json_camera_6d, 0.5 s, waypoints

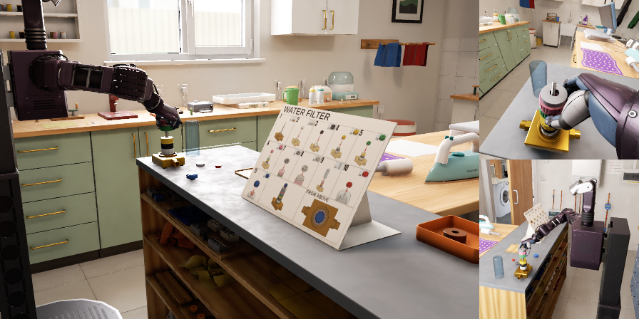R -268 -123 1646, -18 69 71, 94 -10 33, 39, tips 13 12 104, 20 65 105, 4 62 105, -8 36 47, -18 35 43. Base. Camera 419, -1 -97 -24
{"arm": {"position": [-0.268, -0.123, 1.646], "rotation": [-0.293, -0.720, 0.629, 0.940, -0.096, 0.328], "gripper": 0.039, "thumb": [0.013, 0.012, 0.104], "index": [0.020, 0.065, 0.105], "middle": [0.004, 0.062, 0.105], "ring": [-0.008, 0.036, 0.047], "little": [-0.018, 0.035, 0.043]}, "base": [0.000, 0.000, 0.000]}

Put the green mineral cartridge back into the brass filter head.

{"arm": {"position": [-0.267, -0.096, 1.652], "rotation": [-0.291, -0.721, 0.628, 0.940, -0.095, 0.327], "gripper": 0.042, "thumb": [0.013, 0.009, 0.104], "index": [0.020, 0.067, 0.105], "middle": [0.004, 0.064, 0.105], "ring": [-0.008, 0.036, 0.047], "little": [-0.018, 0.034, 0.044]}, "base": [0.000, 0.000, 0.000]}
